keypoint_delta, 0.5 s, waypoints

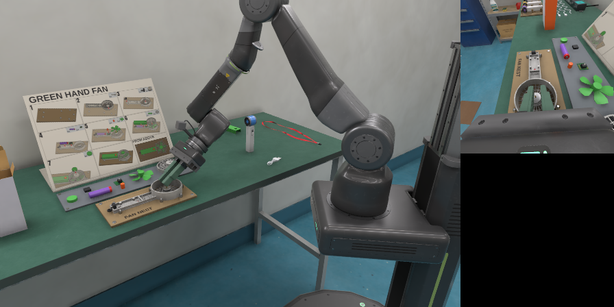R -189 486 895, -65 59 -48, -59 -1 80, 13. Base. Camera 1335, 0 41 91, 100 0 0

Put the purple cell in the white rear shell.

R327490486514506489493507518 B500500500
